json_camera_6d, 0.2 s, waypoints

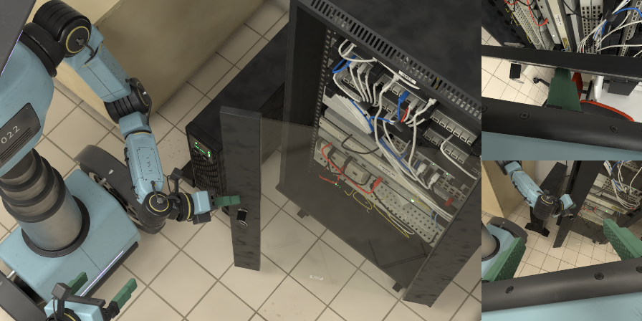R -265 240 1579, 42 -48 77, 88 4 -47, 110. L -16 97 1955, 88 -9 47, 44 -23 -87, 0. Camera 2543, -2 -41 -91
{"right": {"position": [-0.265, 0.240, 1.579], "rotation": [-0.195, -0.876, -0.441, 0.884, 0.037, -0.465], "gripper": 0.110}, "left": {"position": [-0.016, 0.097, 1.955], "rotation": [-0.183, -0.970, 0.159, 0.437, -0.226, -0.871], "gripper": 0.000}}

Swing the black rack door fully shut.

{"right": {"position": [-0.265, 0.240, 1.579], "rotation": [-0.195, -0.876, -0.440, 0.885, 0.037, -0.465], "gripper": 0.110}, "left": {"position": [-0.002, 0.050, 1.977], "rotation": [-0.262, -0.940, 0.217, 0.390, -0.309, -0.867], "gripper": 0.000}}
